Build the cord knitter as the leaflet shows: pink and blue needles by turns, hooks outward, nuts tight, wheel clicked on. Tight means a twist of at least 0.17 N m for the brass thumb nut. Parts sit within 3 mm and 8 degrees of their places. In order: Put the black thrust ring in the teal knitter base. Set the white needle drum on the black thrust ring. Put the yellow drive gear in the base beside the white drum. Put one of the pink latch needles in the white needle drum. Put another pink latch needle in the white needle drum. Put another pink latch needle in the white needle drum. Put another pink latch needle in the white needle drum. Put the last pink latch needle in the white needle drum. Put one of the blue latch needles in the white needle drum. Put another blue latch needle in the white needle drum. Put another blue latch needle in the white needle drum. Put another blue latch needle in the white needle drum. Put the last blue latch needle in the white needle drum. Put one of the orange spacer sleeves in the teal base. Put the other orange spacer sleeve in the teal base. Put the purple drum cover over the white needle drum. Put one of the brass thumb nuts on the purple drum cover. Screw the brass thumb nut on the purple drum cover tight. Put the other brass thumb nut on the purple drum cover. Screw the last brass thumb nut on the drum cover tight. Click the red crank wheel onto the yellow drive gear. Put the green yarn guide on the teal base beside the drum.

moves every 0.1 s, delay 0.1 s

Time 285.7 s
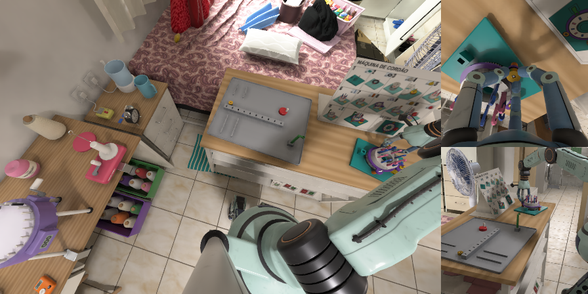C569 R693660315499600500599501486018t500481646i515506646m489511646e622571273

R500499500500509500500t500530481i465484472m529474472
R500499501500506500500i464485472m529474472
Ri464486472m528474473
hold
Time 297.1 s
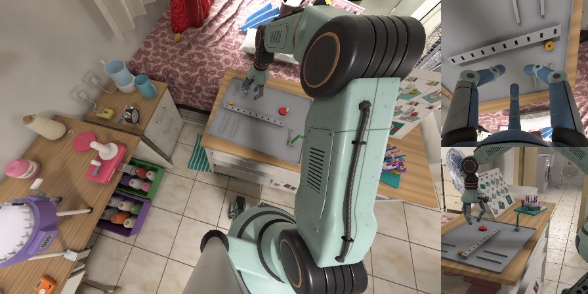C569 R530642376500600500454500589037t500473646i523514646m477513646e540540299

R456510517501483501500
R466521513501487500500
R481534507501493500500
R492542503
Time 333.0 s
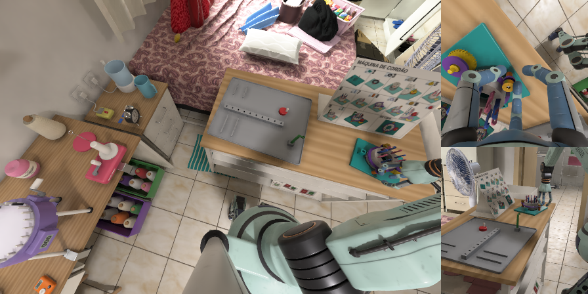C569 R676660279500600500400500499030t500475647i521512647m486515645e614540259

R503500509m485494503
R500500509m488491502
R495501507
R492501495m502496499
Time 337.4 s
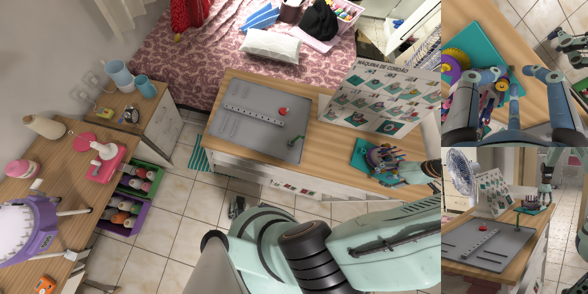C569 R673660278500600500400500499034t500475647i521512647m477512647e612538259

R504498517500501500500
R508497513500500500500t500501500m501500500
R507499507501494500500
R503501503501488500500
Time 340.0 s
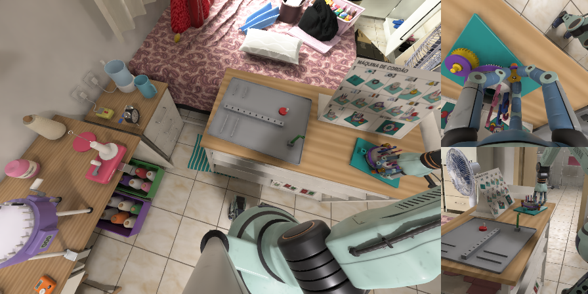C569 R675660286500600500402500522017t500484646i515504645m487513646e613541262

R500499500500501500500m530471471
Ri463489473m530470471
Rt500522488i472488481m527478479
Rt500508496i489497495m509491495
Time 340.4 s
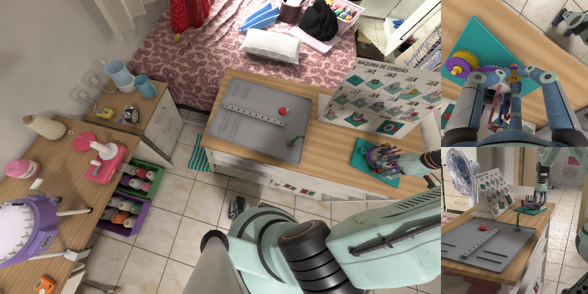C569 R675660286500600500403500524017t500484646i514504645m487513646e613541262

Rt500499500i501500500m499500500
Rt500497500i502502500m497501500
R500500500t500497500m498501500
Ri501501499
hold
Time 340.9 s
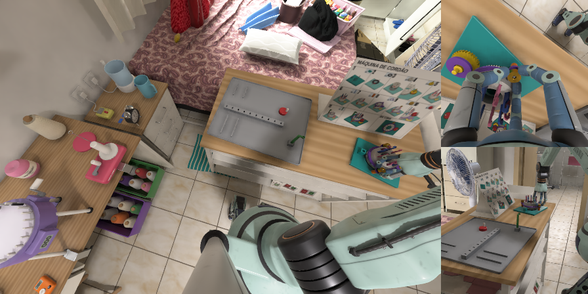C569 R675660286500600500403500524024t500480646i518506646m484515647e613541262

hold
Rm499500499
hold
Rt500501500
R500500500500499500500t500498500i503503501m496500500
R500499500500493500500t500497500i503504501m494499501
R500498500500487500500t500496500i503505501
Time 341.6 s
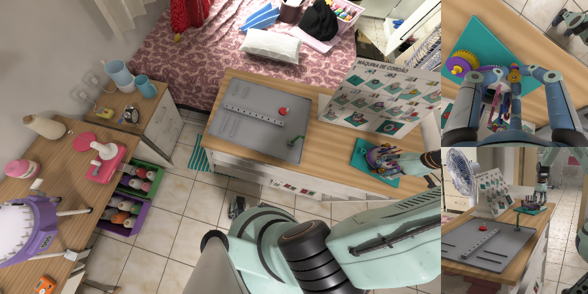C569 R675660286500600500403500523027t500479646i519508646m482515646e613541262

R500499499500484500500m497498501
R500500499500484500500i500502500m500498500
R500501500500484500500i500501500
R500501501500485500500m501499500
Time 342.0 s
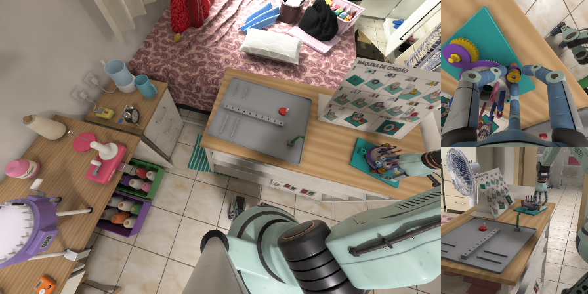C569 R675659286500600500400500500033t500476646i521512646m479513646e613541261

R500501500500491500500
hold
R500500500500499500500
Rt500504500i496498500m504497500
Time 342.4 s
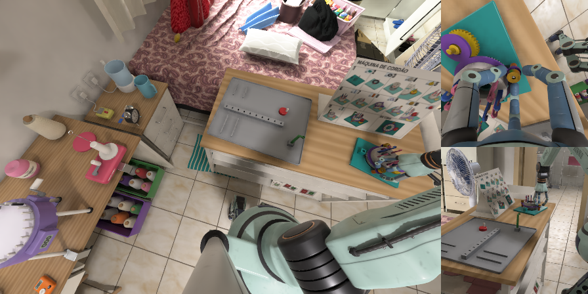C569 R675660286500600500401500488032t500476646i521512646m479512646e613541261

hold
Rm504497500
Rt500504500i496498500m505498500
Rm500500499
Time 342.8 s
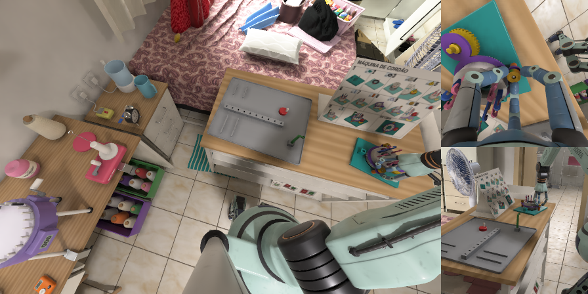C569 R675660286500600500401500488025t500480646i517510646m482510647e613541262

Rt500499500i496498500m500500499
Ri496498500
Rt500506497i493496496m509494496
Rt500518492i481489487m523487487
Rt500519491i479488485m525486485
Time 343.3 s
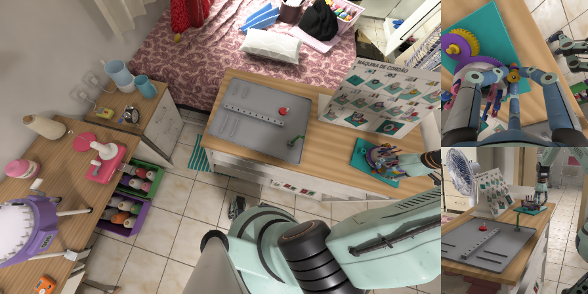C569 R675660286500600500401500488022t500480646i514508647m482510646e613541262

R500500501500501500500t500519490i478487484m525486484
R500500500500505500500t500520489i476486483m527484482
R500500500500509500500t500521489i475486482
R500500500500511500500i474487481m527483481
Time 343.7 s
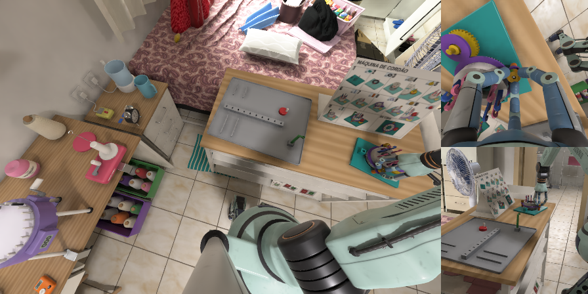C569 R675660286500600500400500491018t500482645i514507645m485510646e613541262

R500500500500511500500t500522488i473487481m527482480
R500500500500507500500
Rt500519490i475490484m524481483
hold
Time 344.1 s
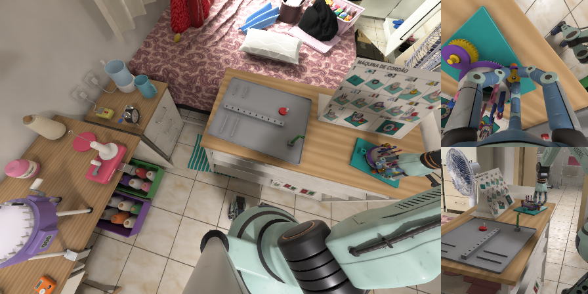C569 R675660286500600500400500505018t500483645i514506645m486512646e613541262

hold
R500499500500506500500
R500499500500510500500i474492484m523480483
R500500501500508500500
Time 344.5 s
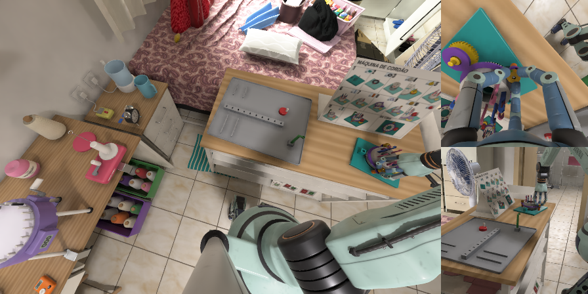C569 R675660286500600500401500511018t500483645i514505645m486512646e613541261

Rt500522488i471491481m526477479
Rt500525485i467490477m529475475
Rt500527483i465488473m531473471
R501499500500501500500
R501499501500505500500i465489474
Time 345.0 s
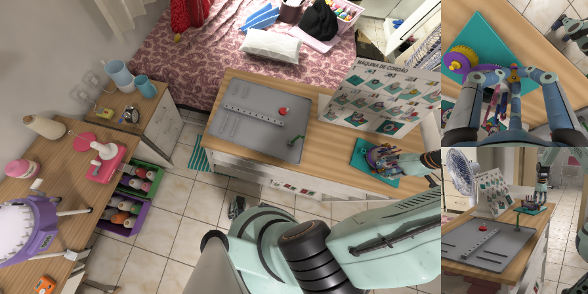C569 R675660286500600500401500515017t500484645i514505645m486512646e613541262

R500499501500509500500i465490474m531472471
R500499501500508500500
Rt501526484i464491474m530471471
hold
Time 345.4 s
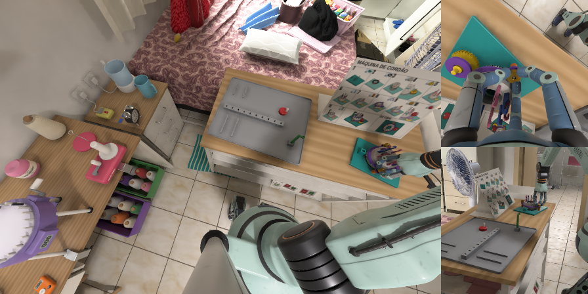C569 R675660286500600500403500524017t500484645i514505645m486513646e613541262

hold
Rt500514493i481493489m519485488
R500498500t500501500i499500500m501500500
R499496500t500498500i502501500m498501500
R499494499t500496500i503502500m496501500
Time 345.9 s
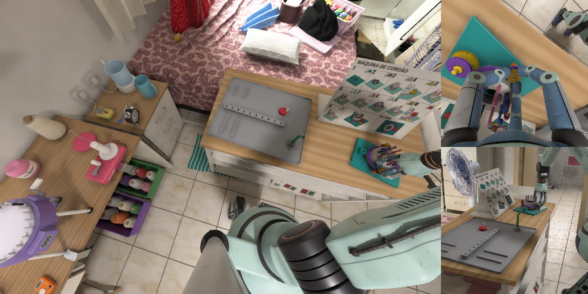C569 R675660286500600500403500524020t500482646i516505646m486514646e613541261

R499493499
R499494499i503503500
Rt500498500i503504500m497499500
Rt500498501i503504501
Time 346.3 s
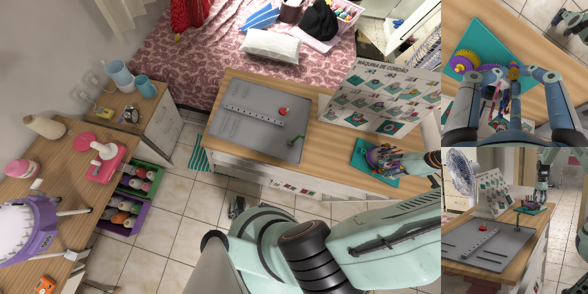C569 R675657285500600500403500525026t500479646i518507645m482514646e612539261

Rt500498501i502503501m498498500
Rt500498501i501502501
R500499500m499499500
R500493500
R500485500
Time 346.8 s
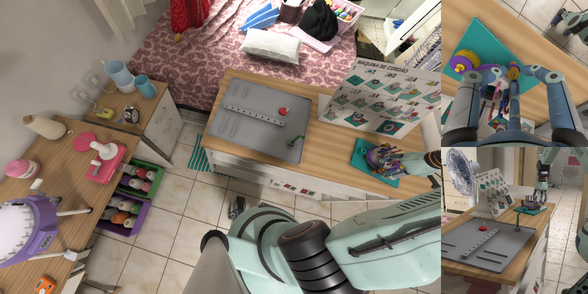C569 R675657285500600500403500525031t500476647i520511646m480512646e612539261

R500476500
R500471500500501500500
R502472503500507500500
R504477506500516500500t500499500i501501500m499501500
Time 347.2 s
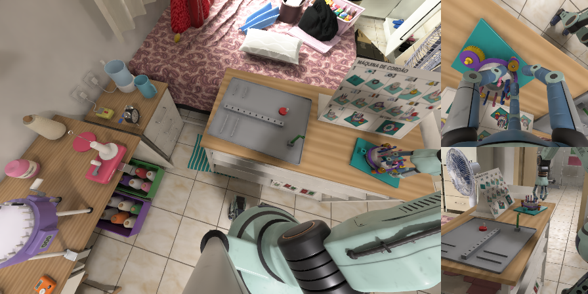C569 R675648285500600500403500525031t500476647i520511646m480512646e609534259

R507487511499529500500
R509496515499541500500i501501500
R510500517500547501500
R511500518501549500500
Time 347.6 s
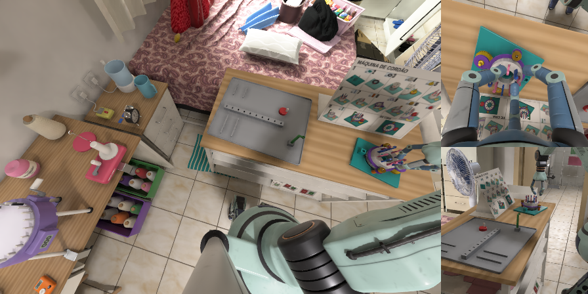C569 R677641290500600500422501562033t500475647i521512647m479513646e608535260

R511500519500551500500
R511500519500551500500
R512500518500551500500
R511499518500551500500
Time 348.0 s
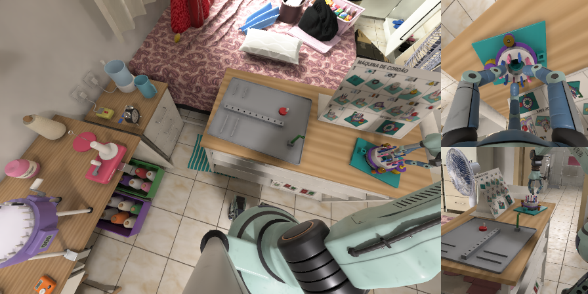C569 R682641298500600500484500599034t500475647i521512647m479513646e611541264

R511500518500551500500
R511500518500551500500
R511500518500552500500
R511500518500551500500
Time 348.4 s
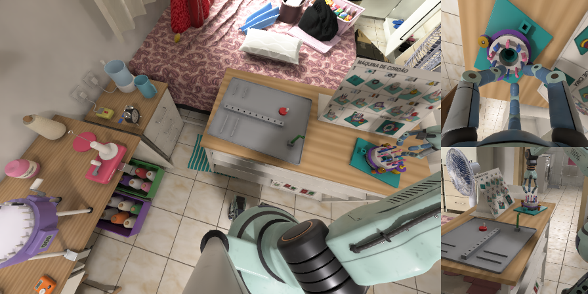C569 R687641306500600500557501582034t500475647i521512647m479513646e615548267

R511500518500550500500
R511501517500547499500
R509506514501539499500
R506513510501529500500
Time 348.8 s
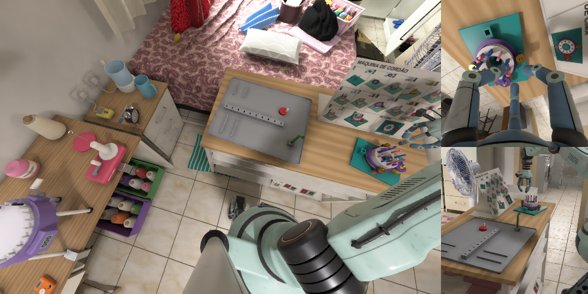C569 R691641313500600499598500521034t500475647i521512647m479513646e618558271

R503525506500517500500
R502534503
R500531501
R500521500501500500500
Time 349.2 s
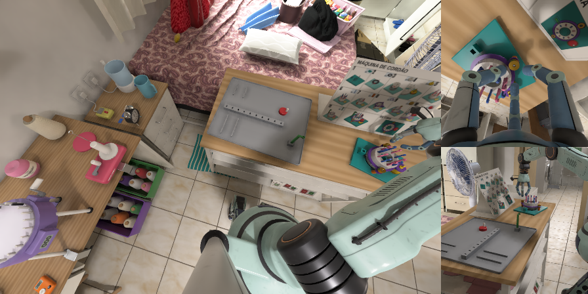C569 R693650316500600500600500493034t500475647i521512647m479513646e621567273

R500510500
hold
hold
hold
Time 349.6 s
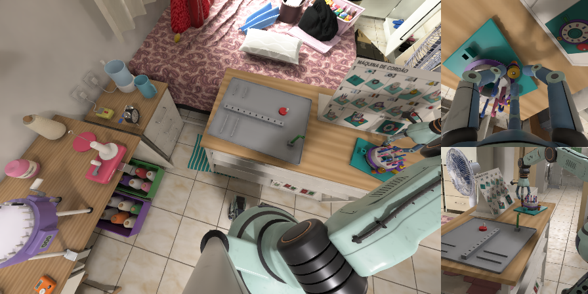C569 R693656317500600500600500493034t500475647i521512647m479513646e622570273

R500504499500495500500
R501508499500490500500t500501500i499500500m500499500
R501509499500488499500
R500508499500488499500
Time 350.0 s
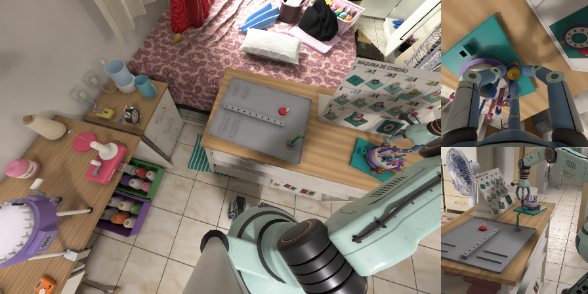C569 R693658316500600500600500502033t500476647i521512647m479512646e622570273

R499505500500492500500
hold
R500500500
Rt500505500i496497500m504498500
hold
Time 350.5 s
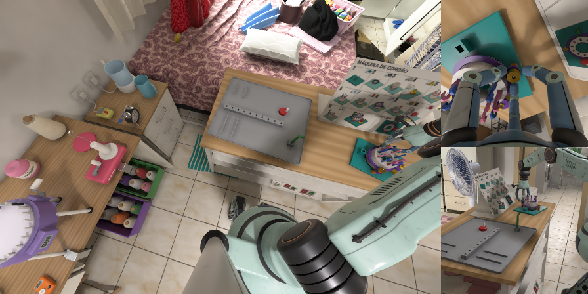C569 R693660316500600500599500512032t500476647i521512647m479512646e622571273

R500500499t500505500i496497500
Rt500500499i496497500m504498500
Rt500499499i496498500m504498500
Ri500500499
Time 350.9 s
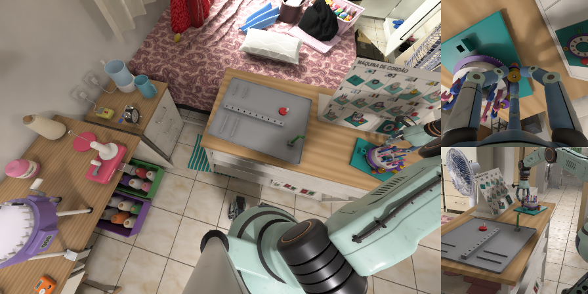C569 R693660316500600500599500512023t500479647i516509647m483510646e622571273

Rt500506498i492496496m506497497
Rt500518492i478488486m520489487
Rt500522489i472484481m525485482
hold
Ri475484482m523485484
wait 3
R500499500500501500500
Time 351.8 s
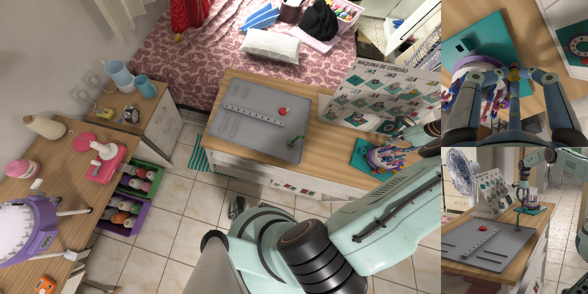C569 R693660316500600500599500512018t500481646i514509646m486509645e622571273

R500499500500505500500
R500499500500510500500
R500499500500513500500
R499499500500512500500
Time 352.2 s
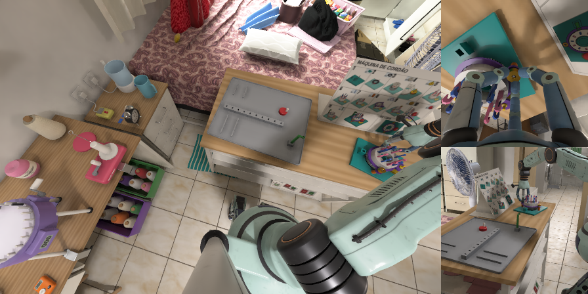C569 R693660316500600500600500502018t500481646i514508646m487510645e622571273

R499499500500507500500t500521489i475486483m521483485
hold
Rt500523487i471486479m523480481
Rt500526485i468484476m526478478
R500499500500501500500t500528483i465483472m529476474
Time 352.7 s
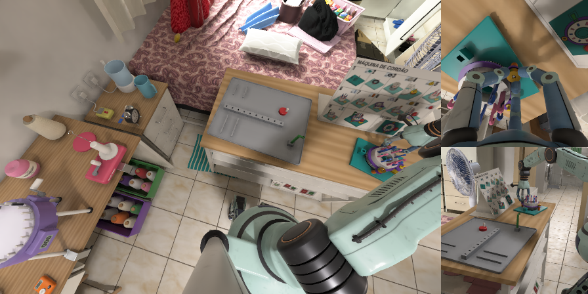C569 R693660316500600501600500493018t500482646i515507646m488511645e622571273

R500499500500506500500
R500499500500510500500m528476474
R499499500500507500500t500528482m528475474
hold
